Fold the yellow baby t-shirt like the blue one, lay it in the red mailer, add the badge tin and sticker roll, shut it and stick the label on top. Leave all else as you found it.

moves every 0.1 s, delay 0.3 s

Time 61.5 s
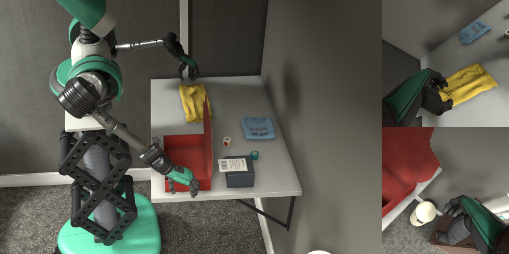C537 R493803552501600500599499511050t515514625i521579625m504579625r487580621l472582609e419690531 L493803744486599497404486475034t515475624i521427625m504425625r488425621l472423609e396772759

L503506517501484499500
L503506517501484499500
L503506517502483498500
L503506517502483498500
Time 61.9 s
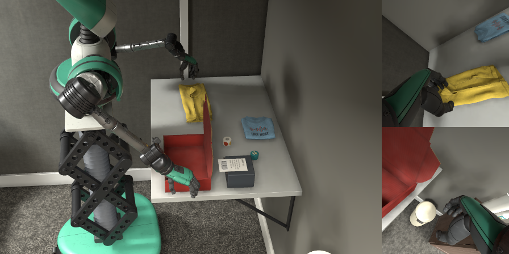C537 R493803551501600500599499511050t515514625i521579625m504579625r487580621l472582609e419690531 L494805750490599495412489455040t515481624i521426626m504426626r488425621l472423609e396773758

L503507516502484498500
L503507515501484499500
L503508515501483499500
L502508516501483499500
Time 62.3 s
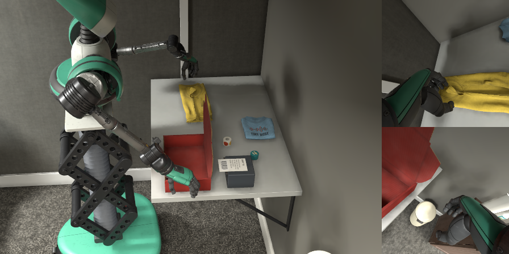C537 R493803551501600500599499511050t515514625i521579625m504579625r487580621l472582609e419690531 L496808758493600495426492433040t515481624i521426626m504426626r488425621l472423609e397776755

L502508515502484499500
L503508514502484499500
L503510514502483499500
L503510514502483499500
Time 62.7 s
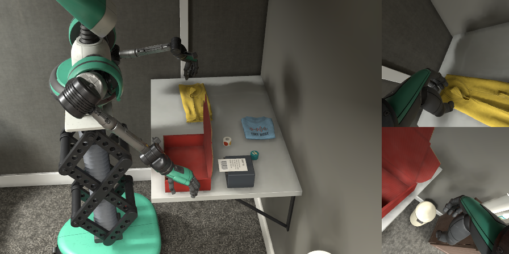C537 R493803551501600500599499511050t515514625i521579625m504579625r487580621l472582609e419690531 L497811764496600495442494419040t515481624i521426626m504426626r488425621l472423609e400778753

L502512514502483500500
L503512514501484500500
L502513514501484500500
L502513513502484500500
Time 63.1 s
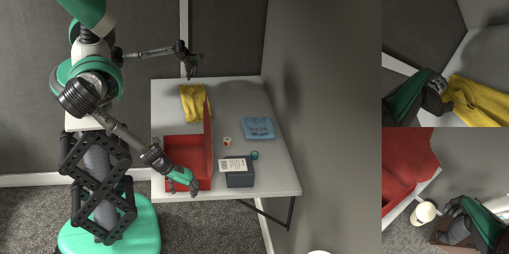C537 R493803551501600500599499511050t515514625i521579625m504579625r487580621l472582609e419690531 L498815770498600497462496407040t515481624i521426626m504426626r488425621l472423609e404780750

L502514512502484500500
L503513511501485500500
L502512510501486500500
L502510508501488500500
